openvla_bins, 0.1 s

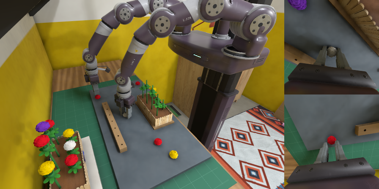R -281 -21 895, -1 82 57, 43 52 -74, 24. L -86 105 784, 1 83 56, 82 32 -48, 33. Base. Camera 564, 0 -82 -57

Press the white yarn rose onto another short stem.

128 128 128 128 128 128 66 128 119 122 128 130 129 0 128 128 128
